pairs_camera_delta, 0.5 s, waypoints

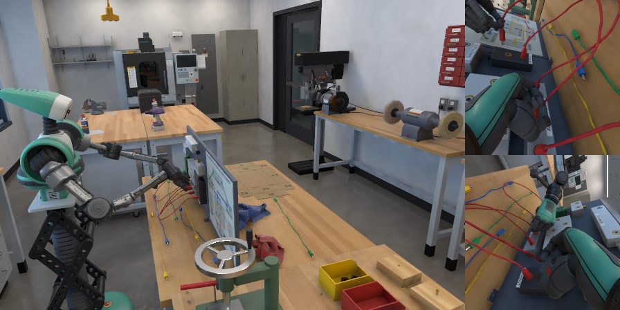R -239 166 1678, 45 68 57, -38 -43 82, 0, tips 16 36 105, 19 50 108, 7 44 65, -10 42 58, -22 42 52. L -255 202 1899, 62 71 33, -36 -11 93, 0, tips 19 -38 105, 20 -50 106, 6 -45 63, -10 -43 56, -22 -41 50. Base. Camera 854, -4 -95 -31

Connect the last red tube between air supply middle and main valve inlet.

R: position x=+2 y=+1 z=+1 rotation rx=-0.1 ry=+0.0 rz=+0.1 thumb thumb_x=+1 thumb_y=+3 thumb_z=-1 index index_x=+1 index_y=-5 index_z=-4 middle middle_x=+0 middle_y=+0 middle_z=+0 ring ring_x=+0 ring_y=+0 ring_z=+0 little little_x=+0 little_y=+0 little_z=+0 | L: position x=-6 y=-1 z=-2 rotation rx=+0.0 ry=-0.2 rz=-0.1 thumb thumb_x=+1 thumb_y=-12 thumb_z=-5 index index_x=+2 index_y=+10 index_z=-6 middle middle_x=+0 middle_y=+0 middle_z=+1 ring ring_x=+0 ring_y=+0 ring_z=+1 little little_x=+0 little_y=+0 little_z=+0 | base forward=+1 left=+0 turn_left=+0.0
